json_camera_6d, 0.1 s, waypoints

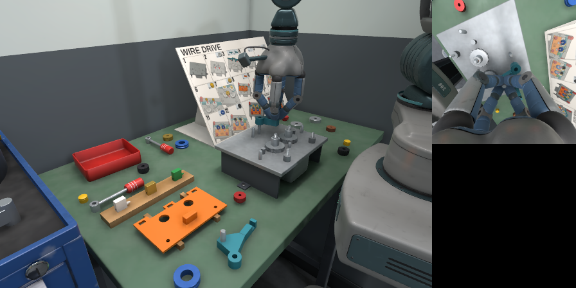R 146 -78 653, 1 88 48, 32 -46 83, 3, tips 0 -11 156, 11 0 157, 0 11 157, -11 0 157. Base. Camera 364, -1 -89 -45
{"arm": {"position": [0.146, -0.078, 0.653], "rotation": [-0.946, -0.145, 0.290, 0.324, -0.459, 0.827], "gripper": 0.003, "thumb": [0.000, -0.011, 0.156], "index": [0.011, 0.000, 0.157], "middle": [0.000, 0.011, 0.157], "ring": [-0.011, 0.000, 0.157]}, "base": [0.000, 0.000, 0.000]}

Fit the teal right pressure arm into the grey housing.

{"arm": {"position": [0.146, -0.075, 0.654], "rotation": [-0.942, -0.151, 0.298, 0.334, -0.459, 0.823], "gripper": 0.000, "thumb": [0.000, 0.015, 0.138], "index": [-0.028, 0.000, 0.124], "middle": [0.000, -0.027, 0.125], "ring": [0.028, 0.000, 0.125]}, "base": [0.000, 0.000, 0.001]}
